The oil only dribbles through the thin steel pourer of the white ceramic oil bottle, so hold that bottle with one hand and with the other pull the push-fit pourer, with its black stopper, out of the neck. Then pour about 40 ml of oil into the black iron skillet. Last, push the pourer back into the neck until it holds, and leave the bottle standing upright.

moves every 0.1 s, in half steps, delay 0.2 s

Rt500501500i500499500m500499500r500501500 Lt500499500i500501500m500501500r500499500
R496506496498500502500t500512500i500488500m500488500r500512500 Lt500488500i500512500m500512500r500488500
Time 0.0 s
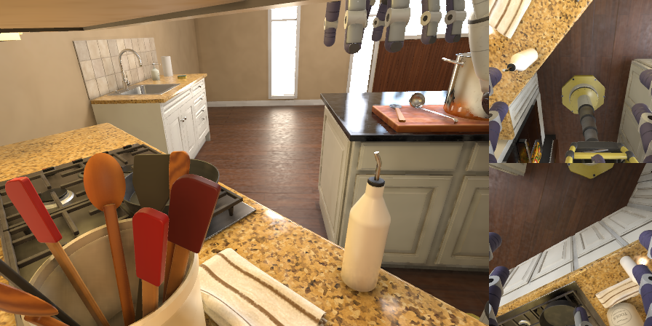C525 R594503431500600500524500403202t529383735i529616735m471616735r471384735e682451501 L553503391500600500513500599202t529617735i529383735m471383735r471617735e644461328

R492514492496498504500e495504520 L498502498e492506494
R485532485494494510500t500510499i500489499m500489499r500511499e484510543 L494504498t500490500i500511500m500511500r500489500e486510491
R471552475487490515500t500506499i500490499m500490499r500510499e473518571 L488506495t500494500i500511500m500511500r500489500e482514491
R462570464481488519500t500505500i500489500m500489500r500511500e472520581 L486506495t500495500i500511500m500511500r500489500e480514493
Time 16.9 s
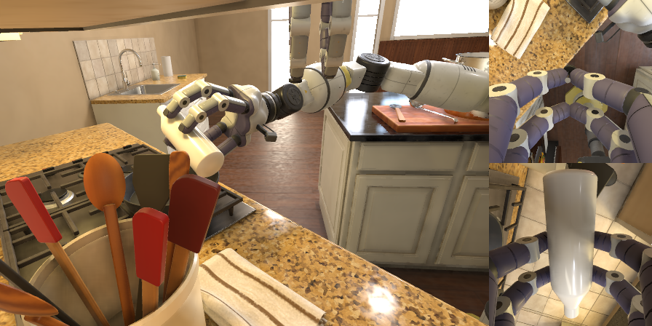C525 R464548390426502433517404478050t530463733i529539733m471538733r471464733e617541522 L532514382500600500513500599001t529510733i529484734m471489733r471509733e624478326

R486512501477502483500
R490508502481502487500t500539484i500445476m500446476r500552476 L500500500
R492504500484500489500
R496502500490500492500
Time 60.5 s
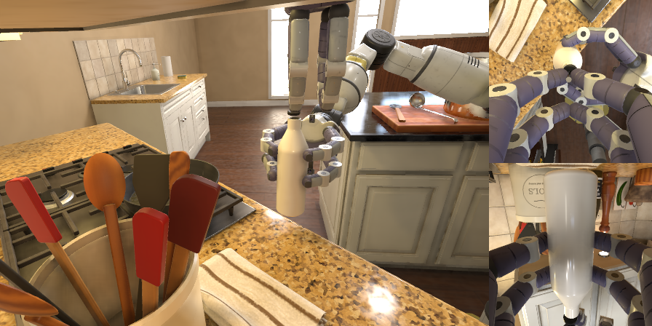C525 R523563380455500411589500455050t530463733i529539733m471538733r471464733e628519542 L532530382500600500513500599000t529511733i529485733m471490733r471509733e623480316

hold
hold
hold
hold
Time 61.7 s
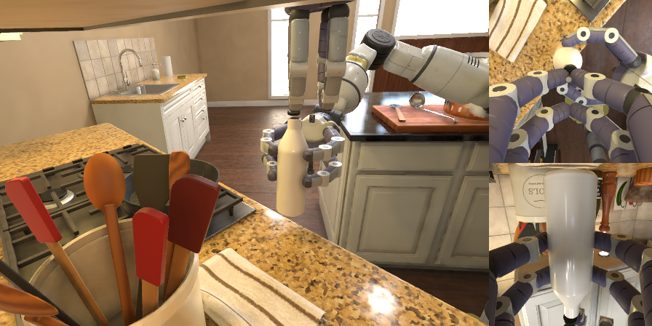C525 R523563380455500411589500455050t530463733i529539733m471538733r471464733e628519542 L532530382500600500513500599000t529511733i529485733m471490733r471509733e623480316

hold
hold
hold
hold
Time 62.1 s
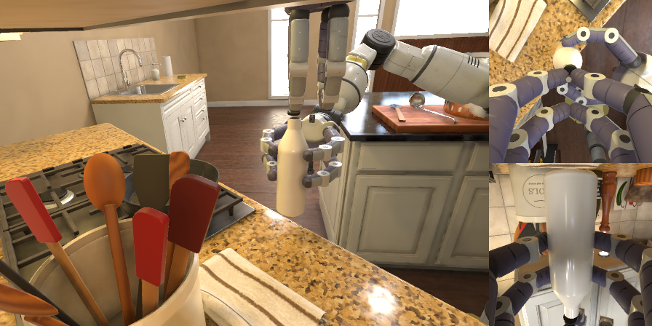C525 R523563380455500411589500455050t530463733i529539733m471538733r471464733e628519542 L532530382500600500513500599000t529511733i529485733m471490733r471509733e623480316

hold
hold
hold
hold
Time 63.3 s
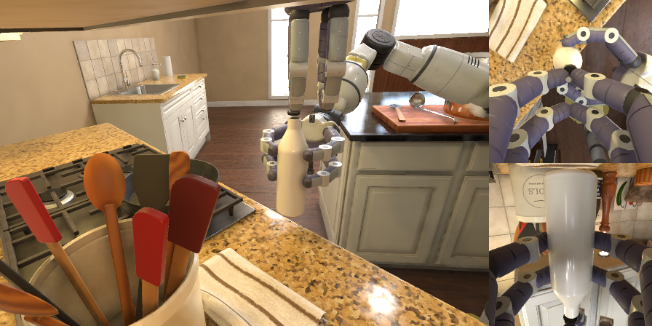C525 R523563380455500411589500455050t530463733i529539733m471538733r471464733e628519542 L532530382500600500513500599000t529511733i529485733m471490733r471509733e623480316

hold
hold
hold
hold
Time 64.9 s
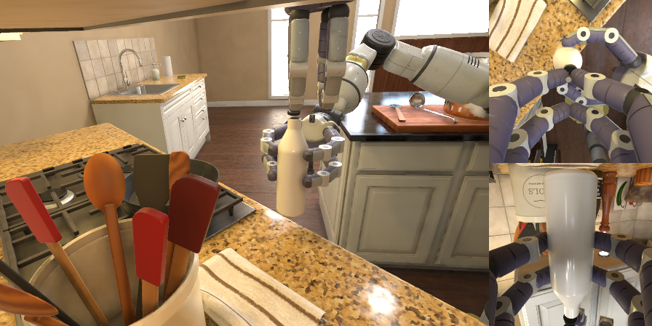C525 R523563380455500411589500455050t530463733i529539733m471538733r471464733e628519542 L532530382500600500513500599000t529511733i529485733m471490733r471509733e623480316

hold
hold
R502498502502500498500 L502500502496500500500
R502498504506500498500 L502502502492500500500
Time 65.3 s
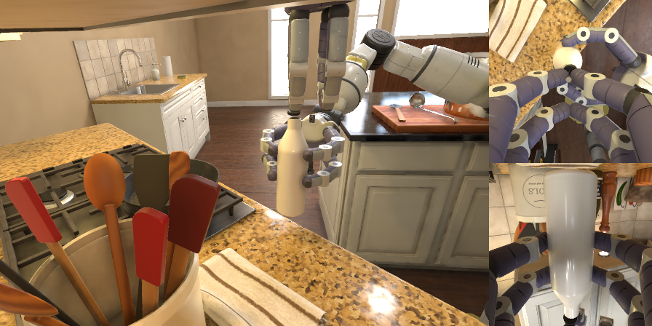C525 R523563380455500411589500455050t530463733i529539733m471538733r471464733e628519542 L532530382500600500513500599000t529511733i529485733m471490733r471509733e623480316

R502496506506500498500 L502502506490500500500t500483492i500528486m500527487r500473486
R500496506506500496500 L502502504490500500500t500485493i500525488m500524488r500476488
R500500504 L500502502492500500500
R500498502
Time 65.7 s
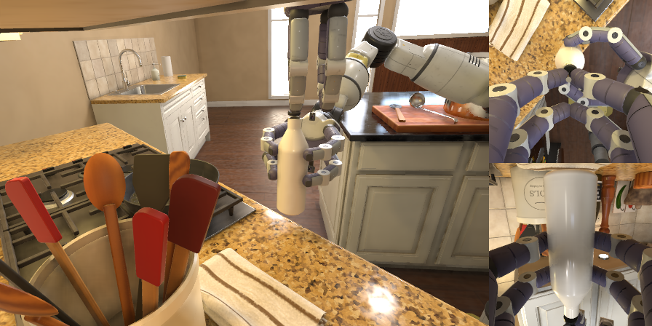C525 R523563381455504411589500455050t530463733i529539733m471538733r471464733e630516542 L532530383501600494513506599000t529511733i529485733m471490733r471509733e623480320

hold
hold
hold
hold
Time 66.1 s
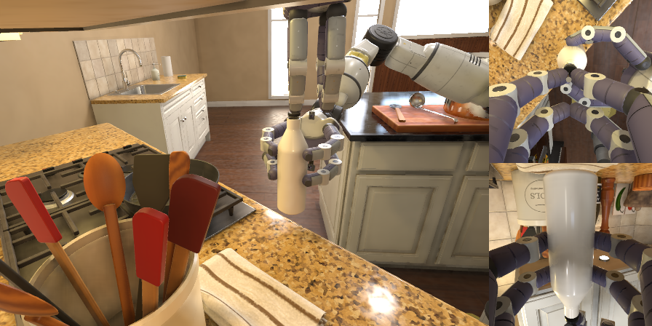C525 R523563381455505411589500455050t530463733i529539733m471538733r471464733e630516542 L532530383501600493513507599000t529511733i529485733m471490733r471509733e623480322

hold
hold
L502504500
L502510500
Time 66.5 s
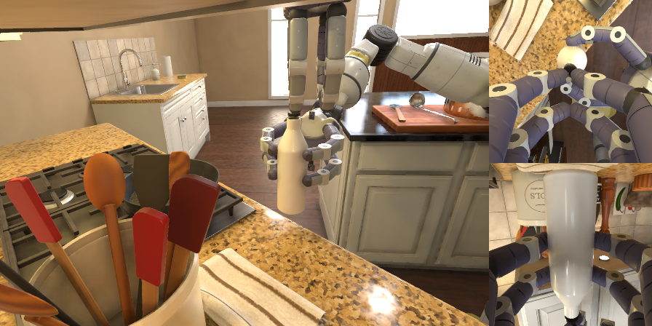C525 R523563381455505411589500455050t530463733i529539733m471538733r471464733e630516542 L532530383501600493513507599000t529511733i529485733m471490733r471509733e623480322

L500514500e502498496
L500514500e500498498
L502516502e498500496
L502520500t500481491i500531485m500529485r500471485e496502492
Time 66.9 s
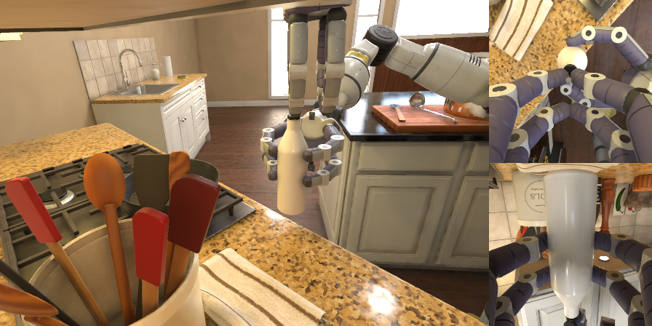C525 R523564381455505411589500455050t530463733i529539733m471538733r471464732e630516542 L532532382500600493513507599000t529511733i529485733m471490733r471509733e623480321

L500524500t500477489i500536481m500535481r500466481
L500528500t500474486i500541477m500540477r500461477
L500530500t500471484i500546473m500544473r500456473
L502532500t500466480i500550470m500549469r500452468
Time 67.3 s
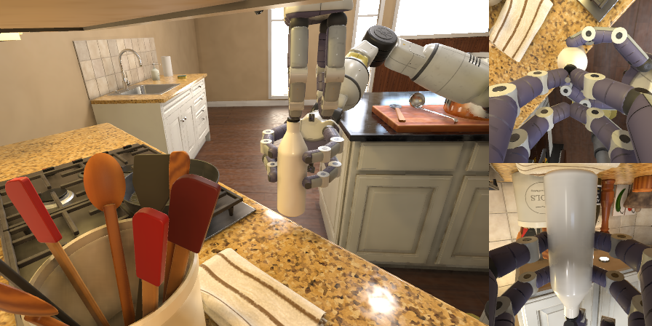C525 R523565381455505411589499455050t530463733i529539733m471538733r471464732e630517542 L532534383499600492512508599000t529510733i529485733m471490733r471509733e624479319

Lt500465479i500552468m500551467r500450466
hold
hold
hold
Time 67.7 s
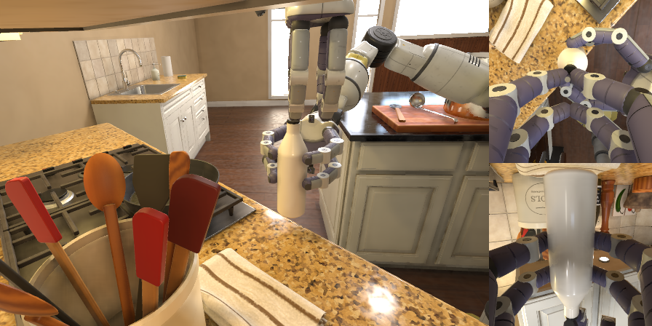C525 R523565381455504411589499455050t530463733i529539733m471538733r471464732e629517542 L532534383497600492512508599000t529510733i529485733m471490733r471508733e624479318

hold
hold
hold
hold
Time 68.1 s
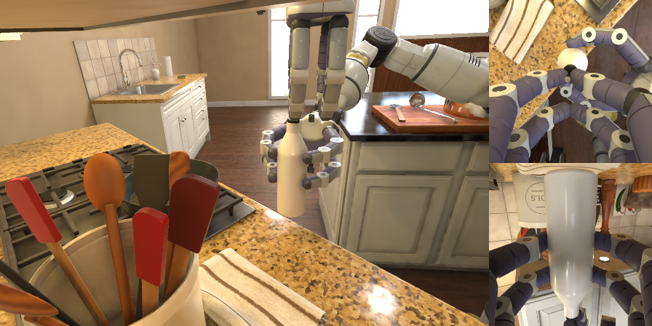C525 R523565381455504411589500455050t530463733i529539733m471538733r471464732e630517542 L532534383497600492512508599000t529510733i529485733m471490733r471508733e624479318

hold
hold
hold
hold
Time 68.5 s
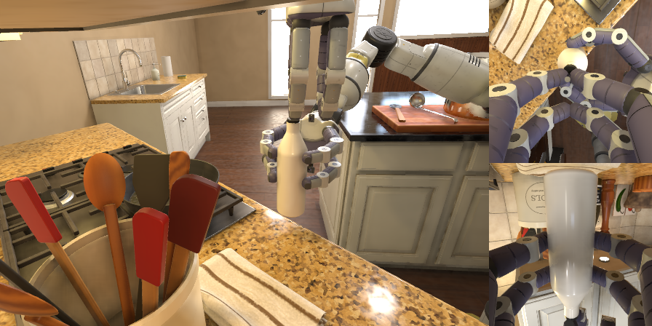C525 R523565381455504411589500455050t530463733i529539733m471538733r471464732e630517542 L532534383497600492512508599000t529510733i529485733m471490733r471508733e624479318

hold
hold
hold
hold
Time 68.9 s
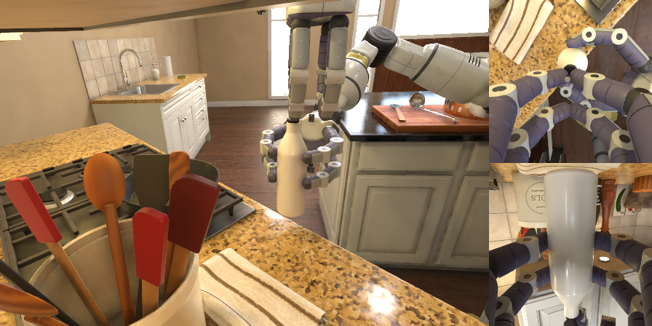C525 R523565381455504411589500455050t530463733i529539733m471538733r471464732e630517542 L532534383497600492512508599000t529510733i529485733m471490733r471508733e624479318

hold
hold
hold
hold
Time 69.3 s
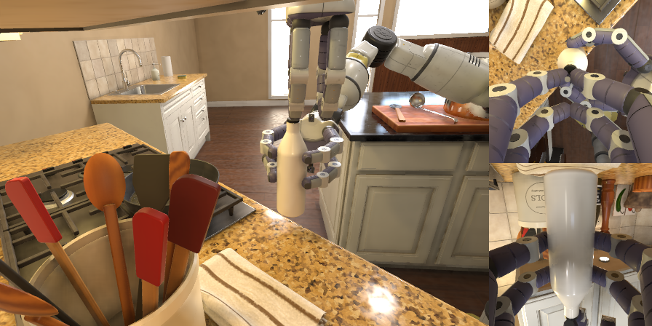C525 R523565381455504411589500455050t530463733i529539733m471538733r471464732e630517542 L532534383497600492512508599000t529510733i529485733m471490733r471508733e624479318

hold
hold
hold
hold
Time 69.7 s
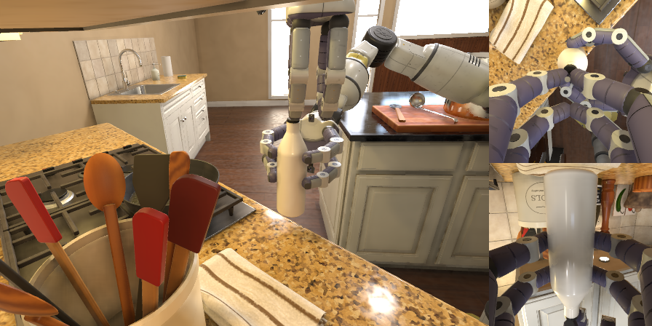C525 R523565381455504411589500455050t530463733i529539733m471538733r471464732e630517542 L532534383497600492512508599000t529510733i529485733m471490733r471508733e624479318

hold
hold
hold
hold
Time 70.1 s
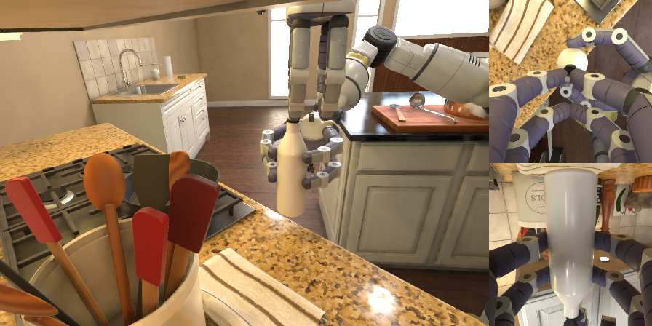C525 R523565381455504411589500455050t530463733i529539733m471538733r471464732e630517542 L532534383497600492512508599000t529510733i529485733m471490733r471508733e624479318

hold
hold
hold
hold
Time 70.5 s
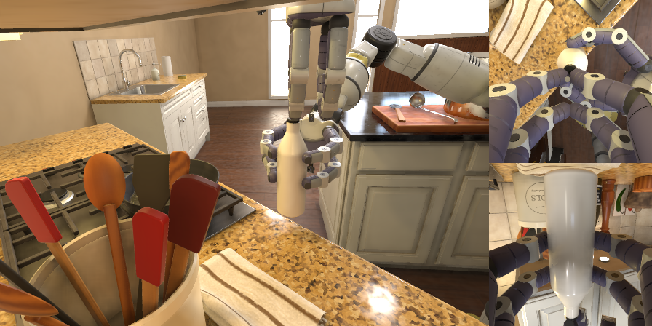C525 R523565381455504411589500455050t530463733i529539733m471538733r471464732e630517542 L532534383497600492512508599000t529510733i529485733m471490733r471508733e624479318

hold
hold
hold
hold
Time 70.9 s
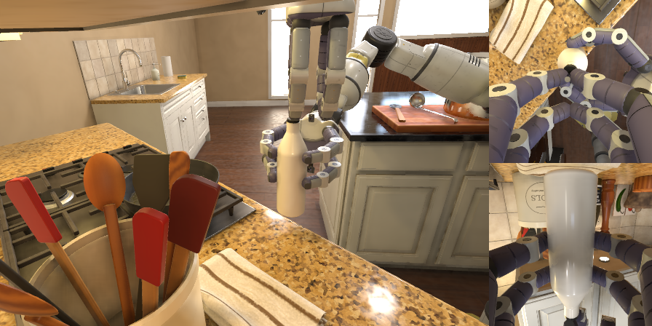C525 R523565381455504411589500455050t530463733i529539733m471538733r471464732e630517542 L532534383497600492512508599000t529510733i529485733m471490733r471508733e624479318

hold
hold
hold
hold
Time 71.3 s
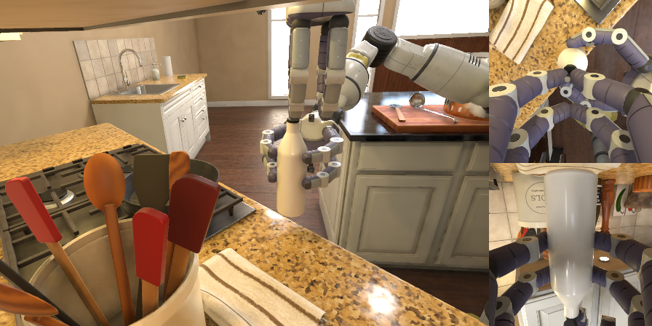C525 R523565381455504411589500455050t530463733i529539733m471538733r471464732e630517542 L532534383497600492512508599000t529510733i529485733m471490733r471508733e624479318

L500518500
L500504500
L500498500
R502496498502500500500 L502498500
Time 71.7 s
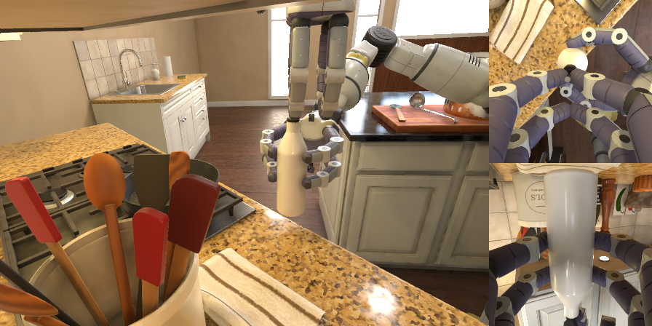C525 R523563381455504411589500455050t530463733i529539733m471538733r471464733e630517542 L532532383498600492512508599000t529510733i529485733m471490733r471508733e624479319

R502502498 L500498500
L500498500
L500498502
hold
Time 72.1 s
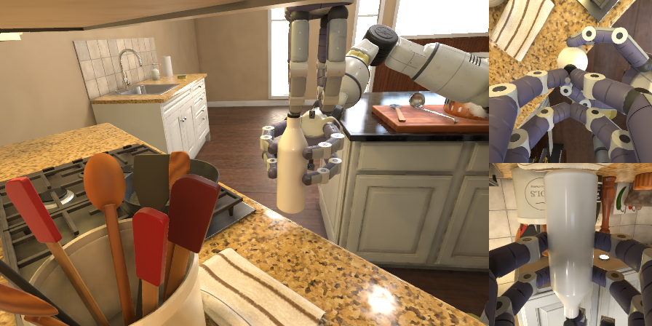C525 R523562381455504411589500455050t530463733i529539733m471538733r471464733e630516542 L532531382500600492512508599000t529510733i529485733m471490733r471508733e623480321

hold
hold
hold
L502500500t500480490i500531485m500530484r500470484
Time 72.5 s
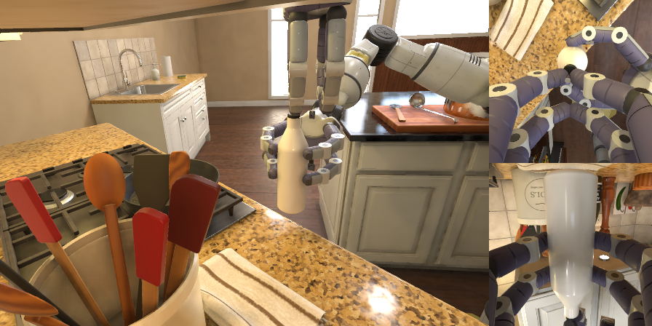C525 R524563381455504411589500455050t530463733i529539733m471538733r471464733e630516542 L532531383501600492512508599000t529510733i529485733m471490733r471508733e623480321

R500502500 L500502500t500498499i500503499m500503499r500497499
L500502500t500502500i500498500m500498500r500502500
Lt500504500i500496500m500497500r500503500
Lt500509500i500491500m500491500r500511500
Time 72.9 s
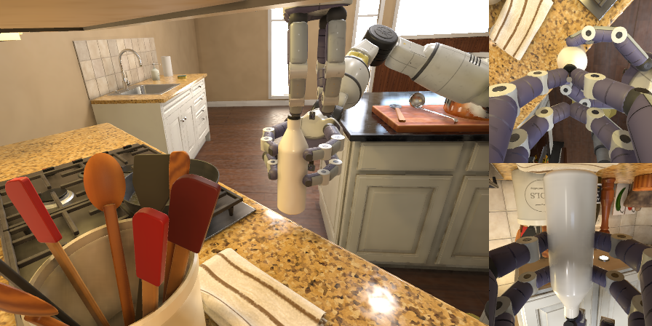C525 R524563381455504411589500455050t530463733i529539733m471538733r471464733e630516542 L532532383501600492513507599003t529512733i529483734m471488734r471510734e623480321

Lt500519500i500481500m500483500r500518500
L500492500t500515501i500486501m500484501r500517501e504494508
L500482500i500495501
L502468500
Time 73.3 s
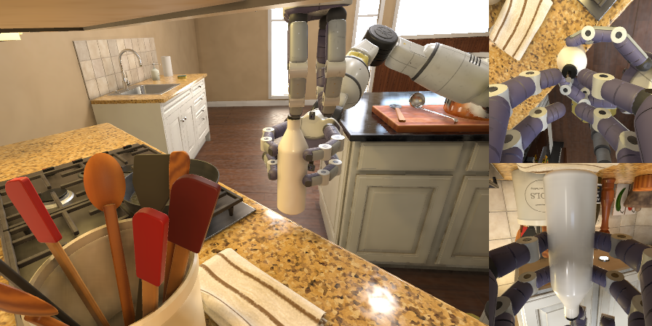C525 R523563381455505411589500455050t530463733i529539733m471538733r471464733e630516542 L532531383501600493513507599036t529529734i529468734m471474734r471526734e623480321

L502460500
L500452500m500499500
L500450500
L500454500
